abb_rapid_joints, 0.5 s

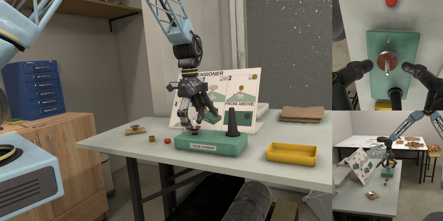R joints 17 33 22 106 -18 44 2, 701 1 94, 0 0 -100, 98 21 0, 58, tips 0 -41 165, 30 125 157, 0 39 167, -30 125 157. Torso joints 497. Camera 43 -577 321, 66 73 -19, 72 -68 -10
MoveAbsJ [17.1,33.2,22.4,106.1,-17.6,44.0,2.5], vmax, fine, tool0;
g_MoveTo 57.6;
Set_thumb [0.0,-41.4,165.2];
Set_index [30.3,124.8,156.8];
Set_middle [0.0,39.4,167.3];
Set_ring [-30.3,124.7,157.0];
Set_torso [497.2];

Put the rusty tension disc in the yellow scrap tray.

MoveAbsJ [16.8,34.0,21.9,106.5,-18.1,42.7,2.9], vmax, fine, tool0;
g_MoveTo 55.1;
Set_thumb [0.0,-39.5,162.2];
Set_index [30.3,125.0,157.2];
Set_middle [0.0,37.5,164.3];
Set_ring [-30.3,124.2,156.5];
